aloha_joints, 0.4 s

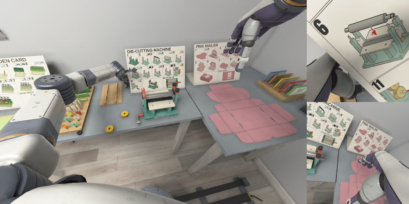R joints 123 42 -80 109 -90 98 -113, 481 -137 405, 0 0 -100, 100 0 0, 96, tips 15 -12 123, 21 106 124, 4 106 125, -13 107 122, -28 104 102. L joints 82 40 -96 56 63 -49 50, 748 386 19, 0 0 -100, -93 -36 0, 21, tips 15 -27 125, 24 -63 126, 6 -63 126, -10 -40 66, -21 -39 59. Torso joints 628. Base. Camera 128 18 540, 67 16 -72, 23 -97 0
[1.424, 0.697, -1.678, 0.971, 1.092, -0.863, 0.880, 0.22, 0.015, -0.027, 0.125, 0.024, -0.063, 0.126, 0.006, -0.063, 0.126, -0.010, -0.040, 0.066, -0.021, -0.039, 0.059, 2.151, 0.728, -1.390, 1.905, -1.572, 1.716, -1.969, 1.00, 0.015, -0.012, 0.123, 0.021, 0.106, 0.124, 0.004, 0.106, 0.125, -0.013, 0.107, 0.122, -0.028, 0.104, 0.102, 0.628, 0.000, 0.000, 0.000]

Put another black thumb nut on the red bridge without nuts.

[1.418, 0.693, -1.677, 0.964, 1.090, -0.859, 0.881, 0.03, 0.015, -0.037, 0.122, 0.023, -0.058, 0.124, 0.006, -0.058, 0.123, -0.010, -0.040, 0.064, -0.021, -0.039, 0.059, 2.151, 0.727, -1.390, 1.903, -1.572, 1.716, -1.969, 1.00, 0.015, -0.012, 0.123, 0.021, 0.106, 0.124, 0.004, 0.106, 0.125, -0.013, 0.107, 0.122, -0.028, 0.104, 0.102, 0.628, 0.000, 0.000, 0.000]
